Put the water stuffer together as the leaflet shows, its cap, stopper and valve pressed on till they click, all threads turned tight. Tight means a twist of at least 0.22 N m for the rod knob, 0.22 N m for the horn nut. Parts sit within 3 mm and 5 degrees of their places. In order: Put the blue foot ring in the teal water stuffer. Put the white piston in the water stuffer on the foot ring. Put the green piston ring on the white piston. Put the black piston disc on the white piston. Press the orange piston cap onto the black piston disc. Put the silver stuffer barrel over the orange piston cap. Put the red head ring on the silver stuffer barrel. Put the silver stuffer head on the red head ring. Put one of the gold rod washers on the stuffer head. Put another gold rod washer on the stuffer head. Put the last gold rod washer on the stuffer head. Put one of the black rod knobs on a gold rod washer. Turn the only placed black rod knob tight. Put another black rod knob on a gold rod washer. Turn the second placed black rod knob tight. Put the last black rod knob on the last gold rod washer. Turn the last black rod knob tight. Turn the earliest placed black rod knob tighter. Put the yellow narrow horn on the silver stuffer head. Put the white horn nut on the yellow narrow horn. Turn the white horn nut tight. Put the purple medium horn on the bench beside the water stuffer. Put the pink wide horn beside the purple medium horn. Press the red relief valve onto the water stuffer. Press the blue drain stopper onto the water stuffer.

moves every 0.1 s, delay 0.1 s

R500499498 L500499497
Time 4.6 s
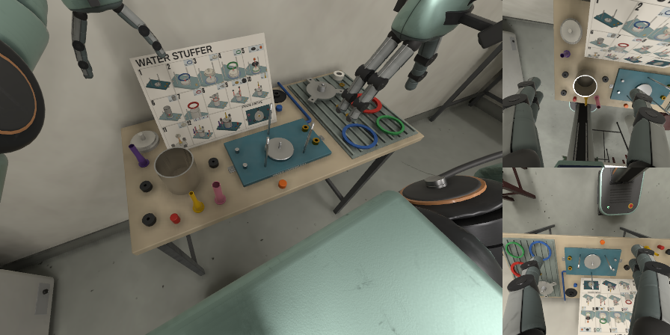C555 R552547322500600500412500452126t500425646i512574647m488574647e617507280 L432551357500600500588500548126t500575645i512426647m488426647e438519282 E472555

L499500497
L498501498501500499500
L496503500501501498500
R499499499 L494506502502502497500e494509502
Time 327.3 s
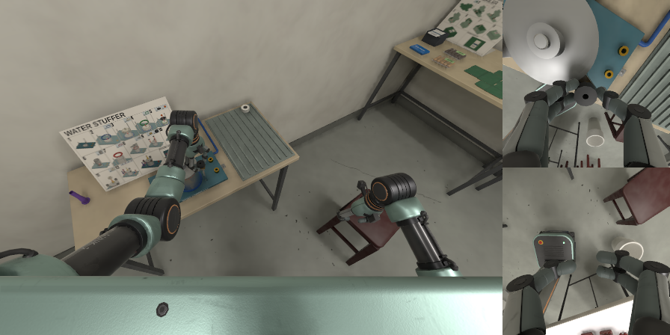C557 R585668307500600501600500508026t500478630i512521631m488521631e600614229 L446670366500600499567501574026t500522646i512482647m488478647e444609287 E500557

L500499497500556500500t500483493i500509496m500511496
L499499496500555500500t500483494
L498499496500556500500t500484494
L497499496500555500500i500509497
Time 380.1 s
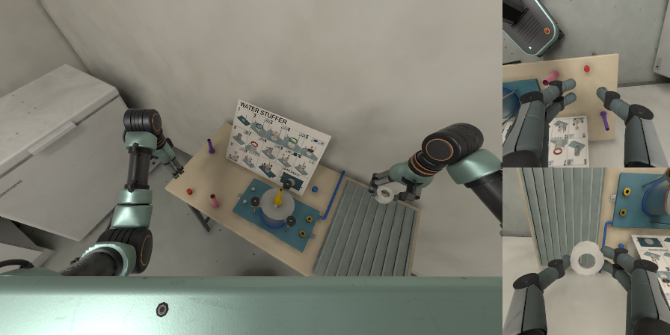C557 R599636316500600500410500543041t500470645i512529647m488528646e626587242 L427652347500600500422500563030t500524646i512477647m488477647e427618271 E500557

B509568500
B510568499
B510567499
B509566500
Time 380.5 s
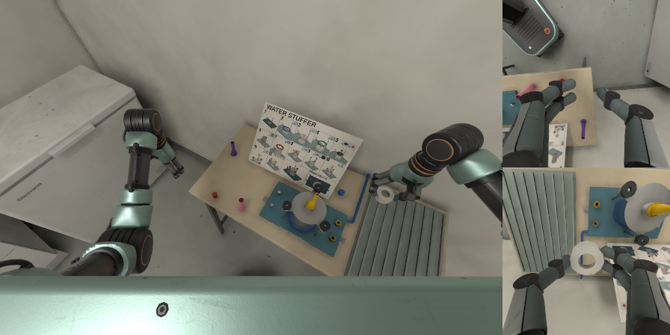C557 R600635316500600500410500543041t500470645i512529647m488528646e628587242 L427652347500600500422500563030t500524646i512477647m488477647e428618271 E500557

B508561500
B508557500
B508551499
B506544499
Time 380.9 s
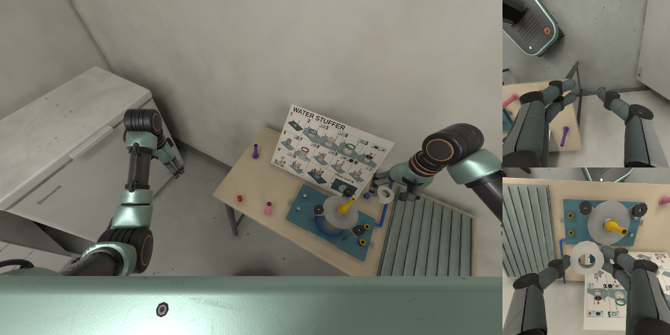C557 R600635316500600500410500543041t500470645i512529647m488528646e626587242 L428652347500600500422500563030t500524646i512477647m488477647e426618272 E500557

B505536500
B504527500
B503519500
B501510500
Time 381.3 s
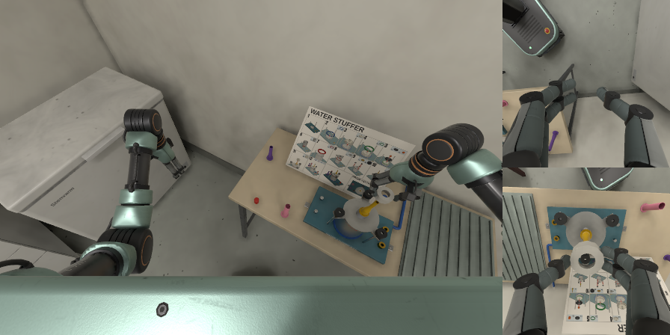C557 R600635316500600500410500543041t500470645i512529647m488528646e629587242 L428652347500600500422500563030t500524646i512477647m488477647e429618271 E500557

hold
hold
hold
hold
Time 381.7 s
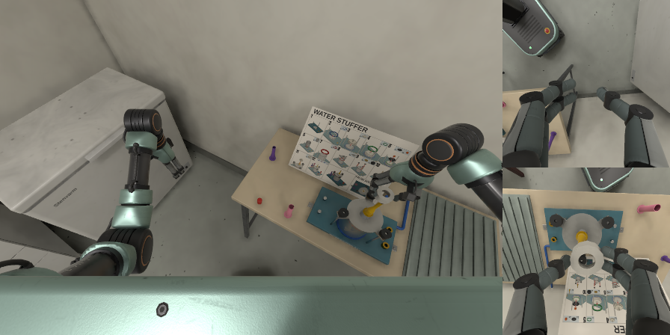C557 R600635316500600500410500543041t500470645i512529647m488528646e627587242 L427652347500600500422500563030t500524646i512477647m488477647e428618271 E500557

hold
hold
hold
hold
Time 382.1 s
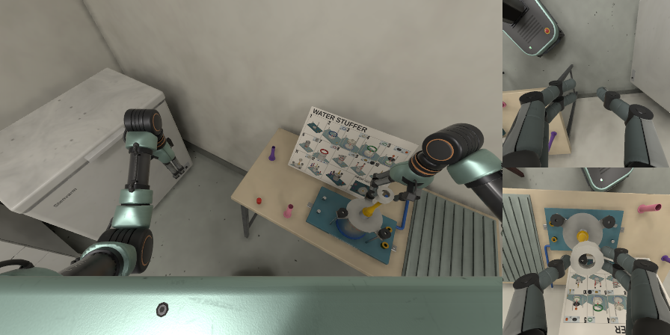C557 R600635316500600500410500543041t500470645i512529647m488528646e628587242 L427652347500600500422500563030t500524646i512477647m488477647e428618271 E500557

hold
R505502495
R508505493
R505507495
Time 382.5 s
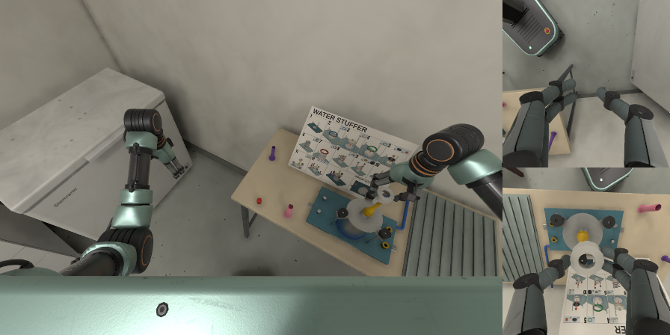C557 R600636315500600500410500543041t500470645i512529647m488528646e628585241 L427652347500600500422500563030t500524646i512477647m488477647e428618271 E500557

R501508497
R500506498
R500504499
R499502499
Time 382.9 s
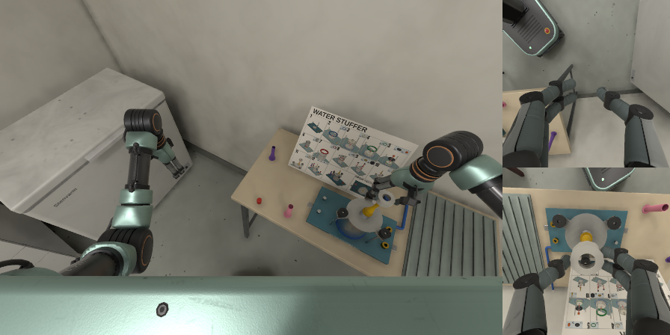C557 R602640314500600500410500543041t500470645i512529647m488528646e629584239 L427652347500600500422500563030t500524646i512477647m488477647e428618271 E500557

R499501498
hold
hold
R499499499
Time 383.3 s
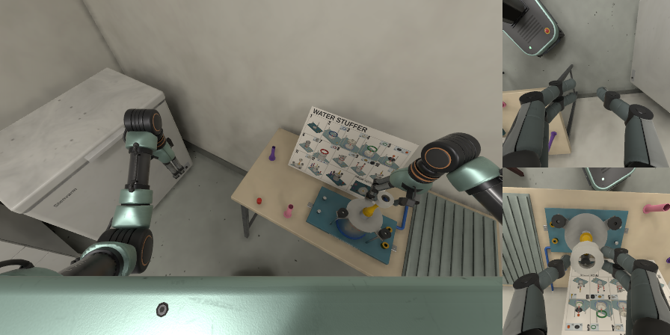C557 R602641314500600500410500543041t500470645i512529647m488528646e629585239 L427652347500600500422500563030t500524646i512477647m488477647e428618271 E500557

hold
hold
hold
R500505498
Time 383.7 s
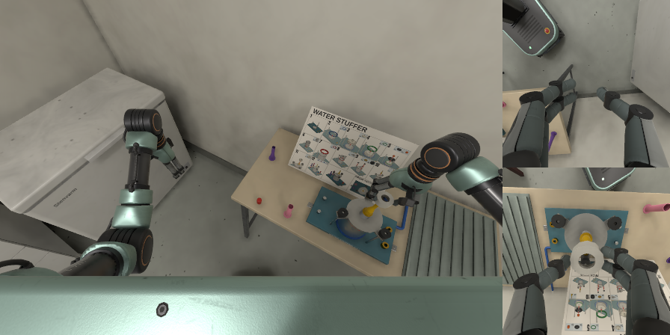C557 R602641314500600500410500543041t500470645i512529647m488528646e628585239 L427652347500600500422500563030t500524646i512477647m488477647e428618271 E500557

R500511497
R500513497
R500512498
R499512499
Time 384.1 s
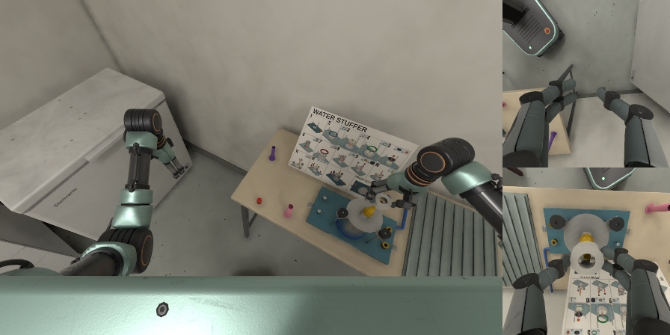C557 R602645314500600500410500543041t500470645i512529647m488528646e626589238 L427652347500600500422500563030t500524646i512477647m488477647e428618271 E500557

R499512499
R499511499
R500511499
R500512499
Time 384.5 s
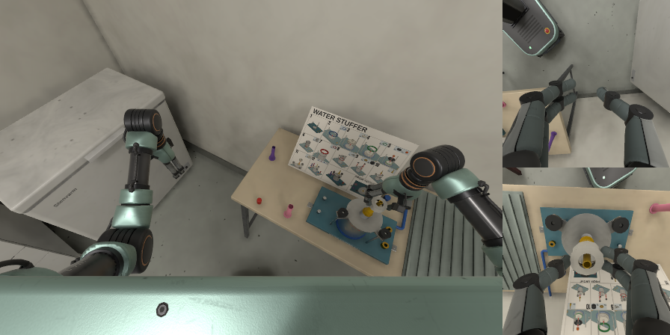C557 R602651314500600500410500543041t500470645i512529647m488528646e623594237 L427652347500600500422500563030t500524646i512477647m488477647e428618271 E500557

R499512498
R499512498
R499511499
R499509499
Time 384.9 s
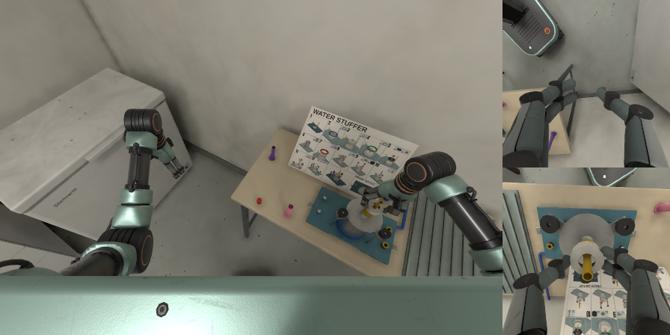C557 R602656314500600500410500543041t500470645i512529647m488528646e619599236 L427652347500600500422500563030t500524646i512477647m488477647e428618271 E500557

R500505500
R500502499
R499501499
hold
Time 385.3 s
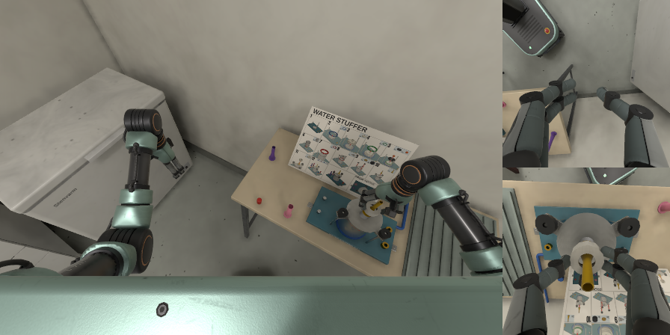C557 R602660314500600500410500543041t500470645i512529647m488528646e617601236 L427652347500600500422500563030t500524646i512477647m488477647e428618271 E500557

hold
R500499499
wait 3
R499501499
R499504499
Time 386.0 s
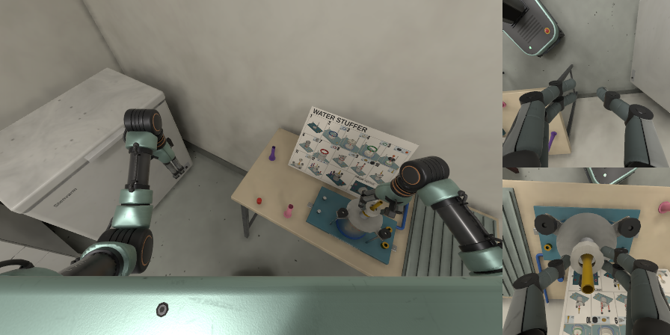C557 R602660314500600500410500543041t500470645i512529647m488528646e616601236 L427652347500600500422500563030t500524646i512477647m488477647e428618271 E500557

R500505499
R500504499
R499504498
R499504498
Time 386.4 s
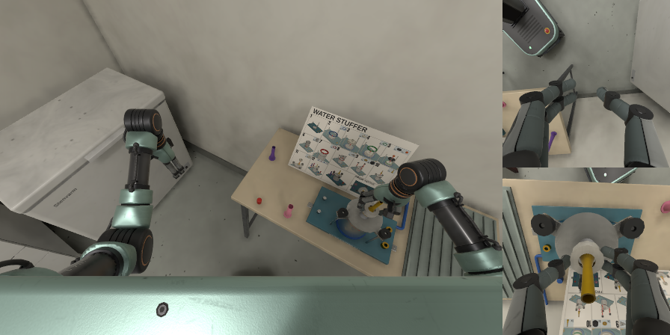C557 R602663314500600500410500543041t500470645i512529647m488528646e615603235 L427652347500600500422500563030t500524646i512477647m488477647e428618271 E500557

R500505499
R500505499
R499504499
R499504499
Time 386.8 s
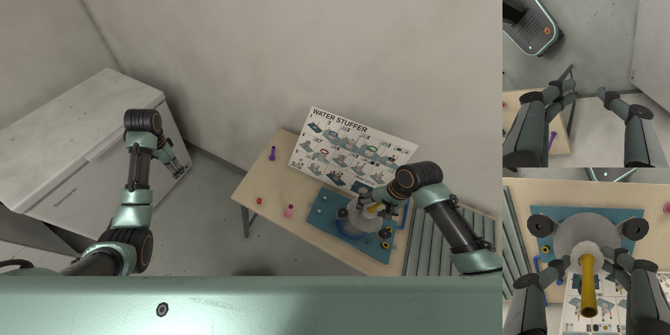C557 R602665314500600500410500543041t500470645i512529647m488528646e613604235 L427652347500600500422500563030t500524646i512477647m488477647e428618271 E500557

R499503499
R500502499
hold
R500499499
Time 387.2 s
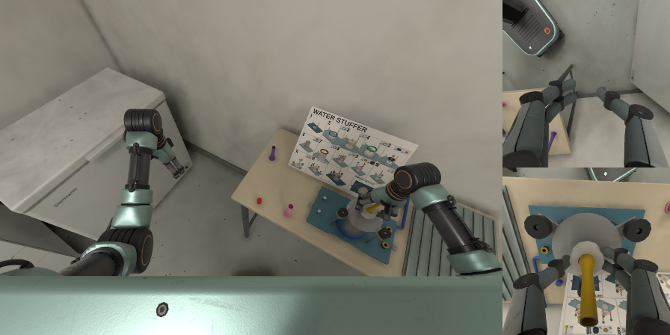C557 R602666314500600500410500543041t500470645i512529647m488528646e613605235 L427652347500600500422500563030t500524646i512477647m488477647e428618272 E500557

hold
hold
hold
hold
hold
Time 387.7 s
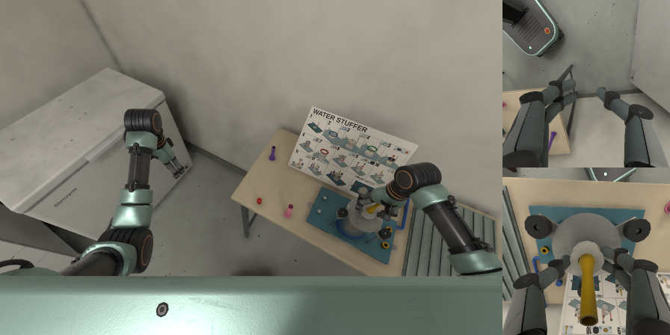C557 R602666314500600500410500543041t500470645i512529647m488528646e613605235 L427652347500600500422500563030t500524646i512477647m488477647e428618272 E500557

R500499499500511500500
R500499499500524500500t500515496i500487497
R500500499500539500500
R500500499500550500500
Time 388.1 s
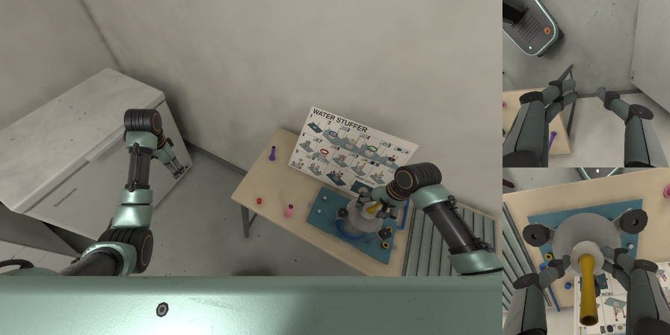C557 R602666314500600500423500564041t500470645i512529647m488528646e613605235 L427652347500600500422500563030t500524646i512477647m488477647e428618271 E500557

R500500499500554500500t500514497i500488497m500488497
R500500498500556500500
R500500498500555500500m500489497
R500500498500556500500
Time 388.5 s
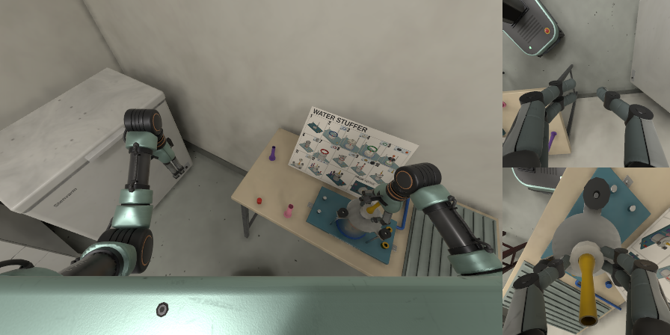C557 R602666314500600500492500600041t500470645i512529647m488528646e613605235 L427652347500600500422500563030t500524646i512477647m488477647e428618271 E500557

R500500498500556500500
R500500498500555500500
R500500498500555500500
R500500498500557500500
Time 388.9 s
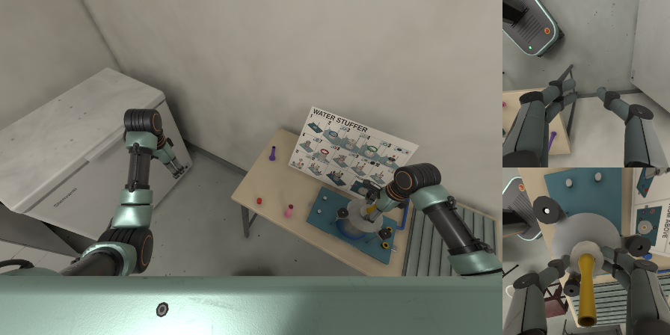C557 R602666314500600500568500573041t500470645i512529647m488528646e613605235 L427652347500600500422500563030t500524646i512477647m488477647e428618271 E500557

R499500498500555500500
R499500498500556500500
R499500498500555500500
R499500498500555500500
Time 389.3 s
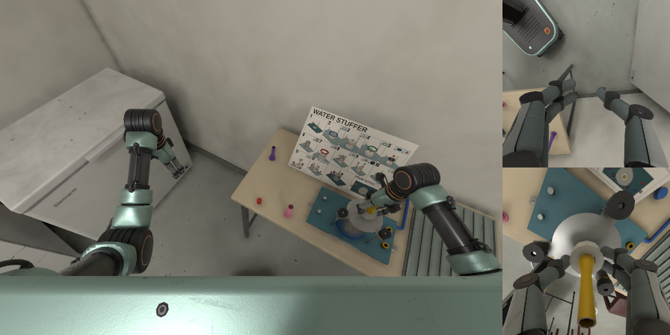C557 R602666314500600500600500499041t500470645i512529647m488528646e612605235 L427652347500600500422500563030t500524646i512477647m488477647e428618271 E500557

R499500498500556500500
R499500498500555501500
R499500498500549501500
R499500498500541500500
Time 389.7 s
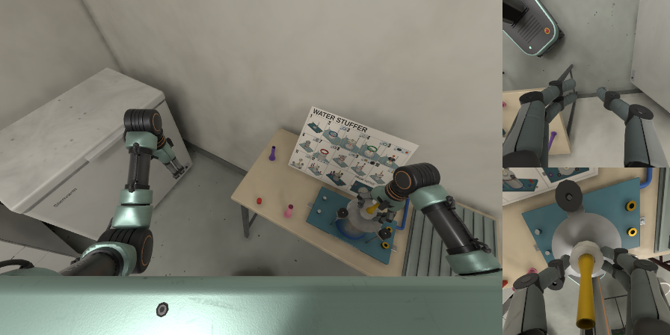C557 R602666314500600500562500422041t500469645i512529646m488528646e612605235 L427652347500600500422500563030t500524646i512477647m488477647e428618271 E500557

R499499498500525500500
hold
hold
hold
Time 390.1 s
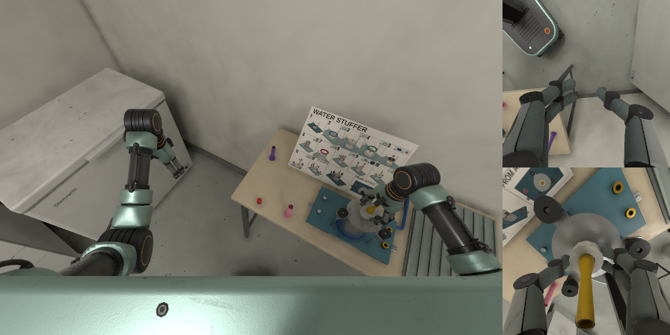C557 R602666314500600500543500410042t500469645i512528646m488528646e612605235 L427652347500600500422500563030t500524646i512477647m488477647e428618271 E500557

R499499498500495500500t500508498i500494499m500495499
R499499499500489500500t500501500i500499500m500500501
R499499499500476500500t500499500i500502500m500502500
R499498499500463500500t500497500i500503500m500503500
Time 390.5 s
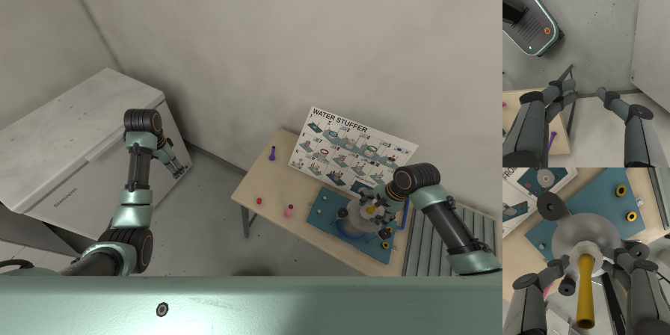C557 R602666314500600500554500416044t500468646i512529647m488529647e612605235 L427652347500600500422500563030t500524646i512477647m488477647e428618271 E500557

R499498499500453500500t500497500i500503500m500503500
R499498499500448500500m500503500
R500498499500446500500i500502500
R500498499500445499500m500502500
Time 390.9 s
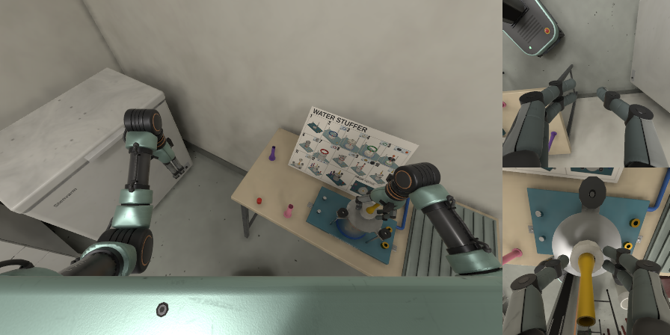C557 R602666314500600500596500471050t500465646i512532647m488532647e612605235 L427652347500600500422500563030t500524646i512477647m488477647e428618271 E500557

R500499499500444499500
R499499498500444500500i500501500
R499499498500444500500m500501500
R500499499500444500500
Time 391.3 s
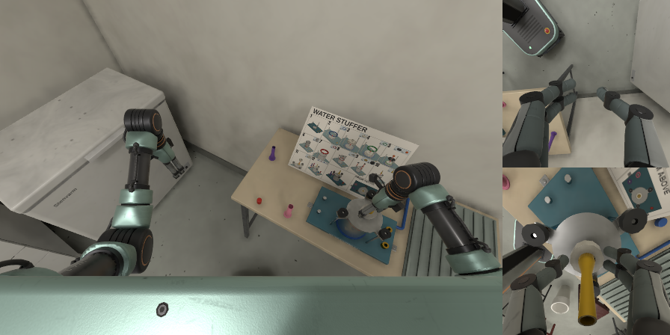C557 R602666314500600500585500552051t500465646i512533647m488533646e612606235 L427652347500600500422500563030t500524646i512477647m488477647e428618271 E500557

R500499499500445500500
R500499499500445500500
R500499499500444500500
R500499499500444500500
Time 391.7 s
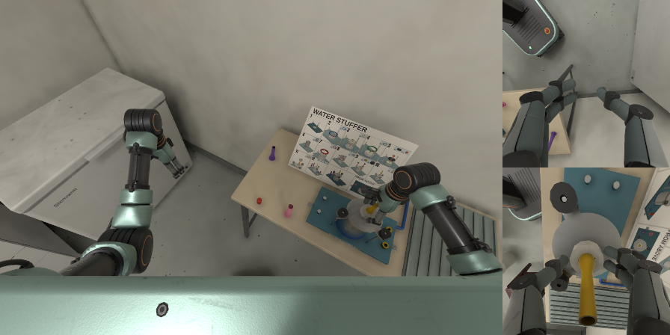C557 R602666314500600500519500598051t500465646i512534647m488534646e612605235 L427652347500600500422500563030t500524646i512477647m488477647e428618271 E500557

R500499499500445500500
R500499499500445500500
R500499499500445500500
R499498499500444500500
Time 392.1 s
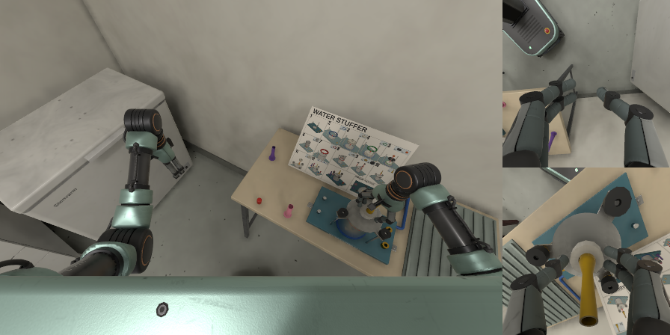C557 R602666314500600500441500581051t500465646i512534647m488534646e613605235 L427652347500600500422500563030t500524646i512477647m488477647e428618271 E500557

R499498499500444500500
R499499499500444500500
R500499499500444500500
R500499499500445500500
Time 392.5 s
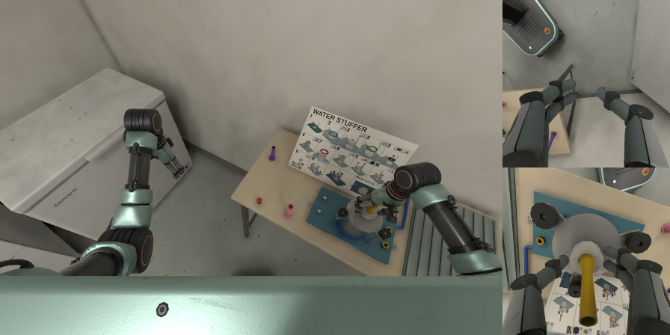C557 R602666314500600500401500511051t500465646i512534647m488534646e613605235 L427652347500600500422500563030t500524646i512477647m488477647e428618271 E500557

R500499499501444499500
R499499499501445500500
R499499499500445500500
R499499500500444500500
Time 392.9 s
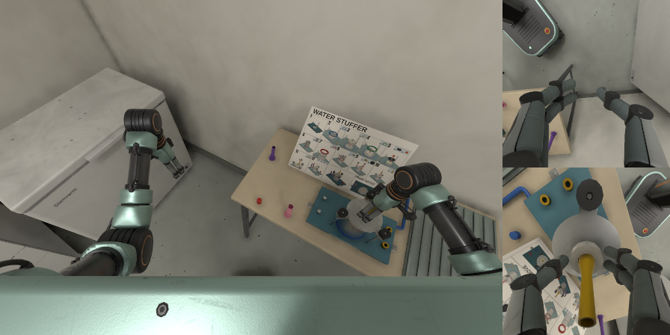C557 R602666314500600500425500433051t500465646i512534647m488534646e613605235 L427652347500600500422500563030t500524646i512477647m488477647e428618271 E500557

R499499500500446500500
R499499499500449499500
R499499498500469499500
R499499498500488500500
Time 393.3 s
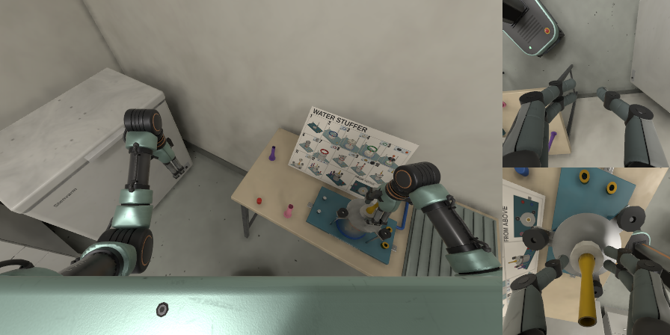C557 R602666314500600500490500400051t500465646i512534647m488534646e612606235 L427652347500600500422500563030t500524646i512477647m488477647e428618271 E500557

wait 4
R500499499
hold
R500499499
hold
hold
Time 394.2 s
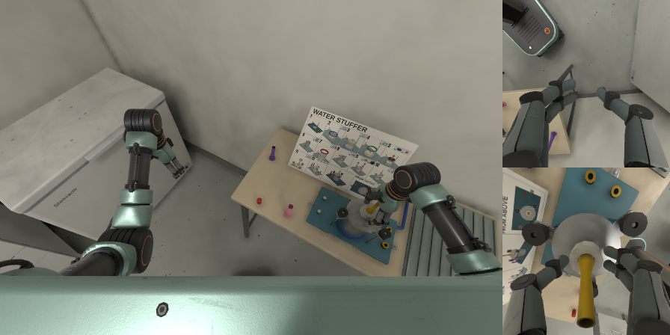C557 R602666314500600500495500400051t500465646i512534647m488534646e612605235 L427652347500600500422500563030t500524646i512477647m488477647e428618271 E500557

R500499499500503500500t500504500i500496500m500496500
R500499499500506500500t500505500i500495500m500495500
R499499499500508500500t500505500i500495500m500495500
R499499499500513500500t500501500i500495500m500495500
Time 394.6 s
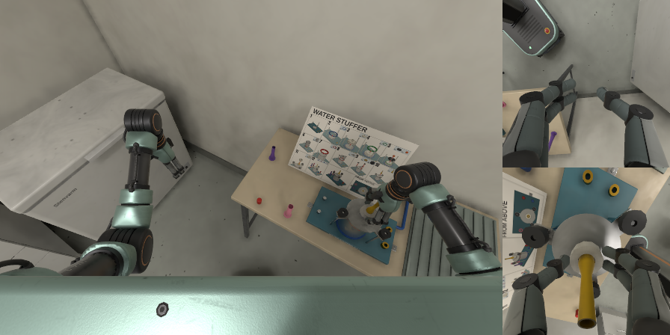C557 R602666314500600500489500401045t500468646i512530647m488531647e612605235 L427652347500600500422500563030t500524646i512477647m488477647e428618271 E500557

R500499499500529500500t500499500i500495500m500501500
R500499499501546500500t500505499i500498499m500498499
R500499499501553500500t500511497i500495498m500493498
R499499499500556500500t500516496i500491498m500488498
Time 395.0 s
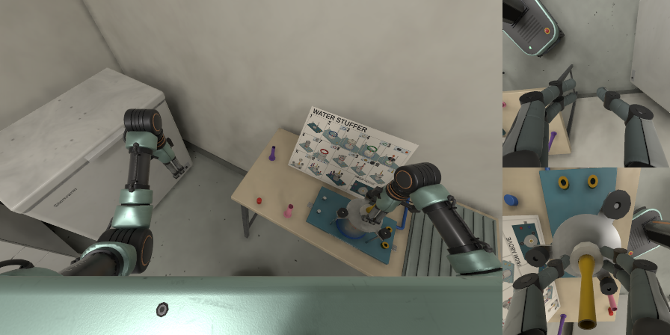C557 R602666314500600500434500424043t500470645i512528646m488530646e613605235 L427652347500600500422500563030t500524646i512477647m488477647e428618271 E500557

R499499499500556500500i500489498m500488498
R499499499500555500500
R499499499500555500500
R499499500500555500500i500489497m500488497
